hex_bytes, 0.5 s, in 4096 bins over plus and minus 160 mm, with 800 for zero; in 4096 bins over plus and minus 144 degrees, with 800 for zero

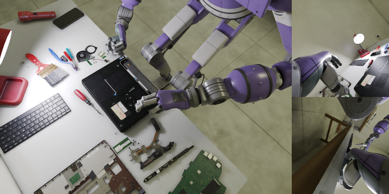R -120 774 626, -74 17 -65, 66 0 -75, 0, tips 18 39 106, 19 52 108, 6 43 67, -10 41 60. L 57 638 283, -60 79 -12, 77 61 16, 71, tips 15 -4 125, 24 -89 126, 7 -90 125, -10 -40 66. Base. Camera 788, 7 89 45, 100 -8 0

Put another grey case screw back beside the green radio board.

8297FD809800800800FFF800800800800800800800800800800800800800800800800800800442800800800800800800800800800800800800800800800
